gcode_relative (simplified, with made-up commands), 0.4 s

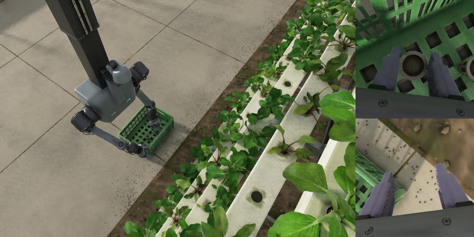R 268 -17 300, 33 42 -85, 79 -61 0, 57. L 98 242 83, 50 -32 -81, -54 -84 0, 40. Base. Camera 948 -434 2096, -34 39 -86, 78 62 -3

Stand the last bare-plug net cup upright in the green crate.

T2 G91 G1 X0.0 Y0.0 Z0.0 A0.0 B0.0 C0.0 S57.1
